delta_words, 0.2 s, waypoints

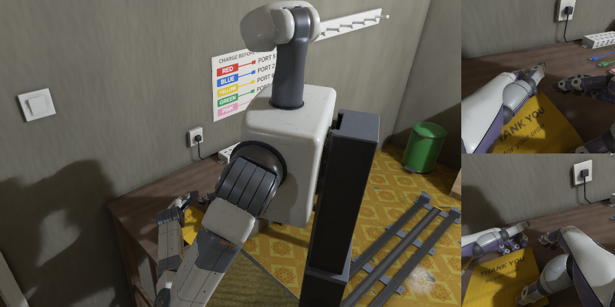R -97 852 933, -80 57 -17, -32 -17 93, 96, tips 18 -9 124, 21 101 126, 4 102 126, -13 104 121, -28 102 103. L -140 869 936, 47 79 40, 57 7 -82, 0, tips 65 -96 80, 23 -80 105, 4 -84 111, -13 -79 105, -32 -70 91. Base. Camera 905, 0 54 84, 100 0 0

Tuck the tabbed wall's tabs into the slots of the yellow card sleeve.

R left 10 down 14 away 7 tipaway 0t496500500i500502499m500500500r500500500 L right 3 down 1 near 2 tipaway 0t501501500i500500500m500500500r500500500l500502500 B500500500
